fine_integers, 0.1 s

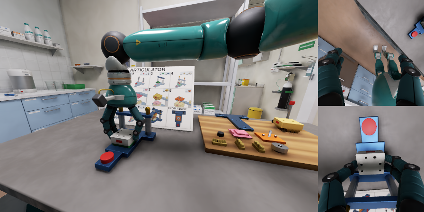R 500 -60 45, 0 1 -100, 64 77 0, 57, tips 0 -37 145, 12 36 147, -12 36 147. L 398 228 232, 0 0 -100, 0 -100 0, 126, tips 0 75 145, 12 -74 147, -12 -74 147. Base. Head -24 14. Camera 193 -38 206, 88 -39 -25, -41 -91 0
49995,-6025,4522,-10661,-29489,-81,5655,0,-3747,14532,1151,3621,14663,-1152,3615,14678,39790,22751,23176,31400,44,-24,12610,0,7514,14544,1152,-7407,14654,-1151,-7407,14654,0,0,0,-4192,2504

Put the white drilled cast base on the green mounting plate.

49995,-6025,4522,-10696,-29475,-71,6085,0,-3864,14532,1152,3921,14663,-1152,3915,14679,39791,22748,23188,31400,44,-21,12610,0,7514,14544,1152,-7408,14653,-1152,-7408,14653,-12,15,0,-4197,2503
